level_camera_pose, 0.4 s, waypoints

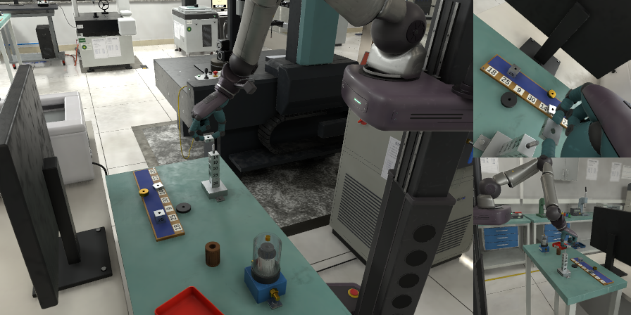R -75 435 915, 0 100 0, -92 0 -40, 11, tips 18 28 107, 18 64 108, 6 45 63, -10 43 56, -22 42 51. Base. Camera 1455, 1 47 88, 100 -1 0
R481609479500600500408500460011t500500500i500500500m500500500r500500500l500500500 B500500500

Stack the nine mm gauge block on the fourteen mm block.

R485612479501600500410501457000t500508496i502491496r500499500
